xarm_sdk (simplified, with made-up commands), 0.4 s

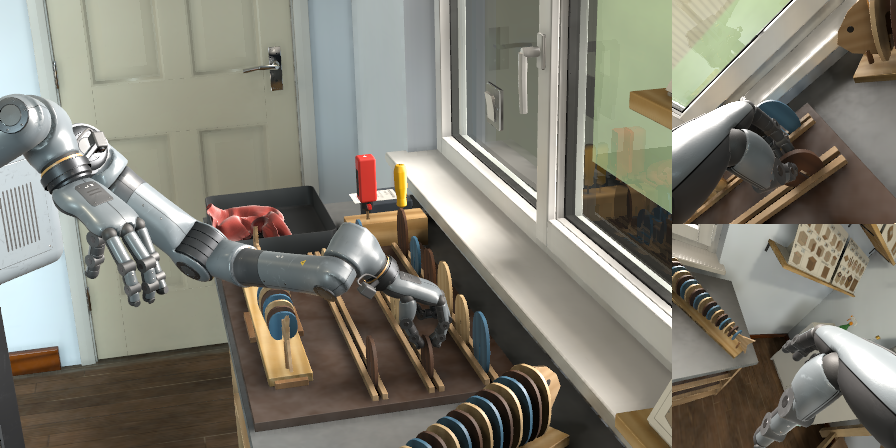R 605 -134 1208, 0 0 -100, 100 0 0, 96, tips 17 -13 122, 29 106 123, 6 107 125, -18 107 121. L 687 453 892, 6 9 -99, -70 -71 -11, 10, tips 17 -32 123, 25 -60 124, 6 -58 125, -13 -40 67. Base. Camera 1607 -946 1727, -58 73 -34, 79 61 -5
right.set_servo_cartesian([605.1, -134.4, 1208.4, -180.0, 0.0, 90.0])
right.set_gripper_position(850)
right.move_thumb(16.8, -12.7, 121.9)
right.move_index(29.1, 106.0, 123.5)
right.move_middle(5.6, 107.0, 124.6)
right.move_ring(-18.0, 106.8, 121.1)
left.set_servo_cartesian([686.9, 452.6, 892.4, -173.7, 1.3, -44.3])
left.set_gripper_position(89)
left.move_thumb(17.2, -32.4, 123.2)
left.move_index(24.7, -60.2, 124.3)
left.move_middle(5.6, -57.6, 124.6)
left.move_ring(-13.1, -40.1, 66.6)
base.move(0.0, 0.0, 0.0)

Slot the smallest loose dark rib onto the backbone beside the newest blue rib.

right.set_servo_cartesian([604.8, -134.5, 1208.6, -180.0, 0.0, 90.0])
left.set_servo_cartesian([687.0, 452.6, 896.3, -173.7, 1.3, -44.3])
left.set_gripper_position(5)
left.move_thumb(17.1, -35.3, 123.2)
left.move_index(24.5, -53.8, 124.4)
left.move_middle(5.6, -51.6, 124.7)
left.move_ring(-13.1, -39.9, 66.6)
